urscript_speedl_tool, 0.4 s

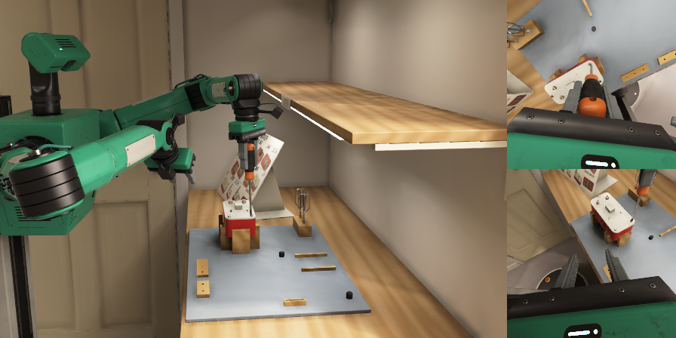R -185 325 1402, 20 64 74, 96 1 -27, 46. L -16 312 1520, 3 100 0, -57 2 -82, 32. Base. Camera 577, 0 21 98, 100 1 0

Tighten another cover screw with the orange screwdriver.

speedl(in_tool([0.000, 0.000, 0.000, 0.00, 0.00, 0.00]), a=5) # right
rq_move(148) # right
speedl(in_tool([0.002, 0.001, -0.018, 0.02, 0.00, -1.23]), a=5) # left
rq_move(202) # left
set_base([0.000, 0.000, 0.000])
